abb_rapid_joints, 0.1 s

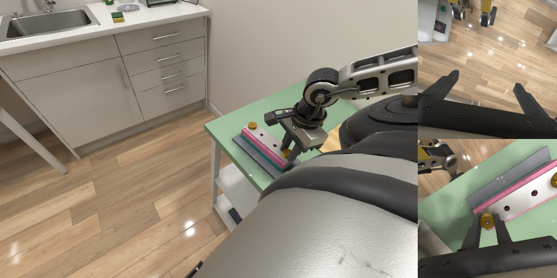R joints 54 117 -89 135 -101 57 -44, 185 -430 73, 0 0 -100, 91 -42 0, 26. L joints 139 49 -109 112 126 -97 60, 352 197 362, 0 0 -100, 0 100 0, 110. Torso joints 419. Base. Head -42 49. Camera 98 -52 489, 49 -44 -75, -67 -74 0
T_ROB_R: MoveAbsJ [53.8,117.1,-88.5,134.5,-101.2,56.9,-44.0], vmax, fine, tool0;
T_ROB_R: g_MoveTo 26.4;
T_ROB_L: MoveAbsJ [138.6,49.0,-108.9,111.6,125.5,-96.7,59.6], vmax, fine, tool0;
T_ROB_L: g_MoveTo 110.0;
Set_torso [419.0];
Set_base [0.0,0.0,0.0];
Set_head [-41.9,48.8];

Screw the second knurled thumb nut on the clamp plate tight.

T_ROB_R: MoveAbsJ [55.3,117.1,-89.5,134.4,-101.2,57.6,-14.3], vmax, fine, tool0;
T_ROB_R: g_MoveTo 0.0;
Set_base [-0.1,0.0,0.0];
